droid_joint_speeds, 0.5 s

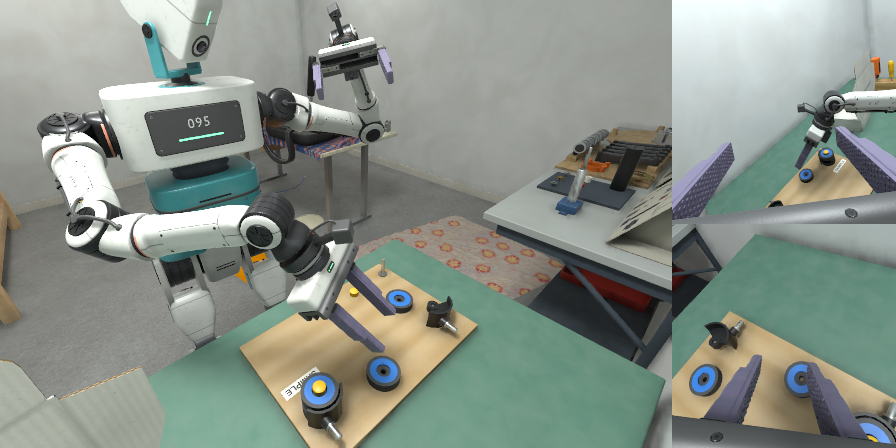R joints 71 0 -57 54 -119 65 17, 664 98 921, 37 50 -79, 51 -81 -27, 56. L joints 23 68 40 139 -82 78 10, 385 258 1252, 82 -50 -27, -56 -81 -18, 128. Torso joints 337. Camera 937 -164 1340, -72 48 -51, 57 82 -3

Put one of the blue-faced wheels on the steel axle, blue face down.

[-0.12, 0.01, -0.27, 0.02, -0.32, -0.28, -0.16, 0.33, 0.00, 0.00, 0.00, 0.00, 0.00, 0.00, 0.00, 0.00, 0.000]
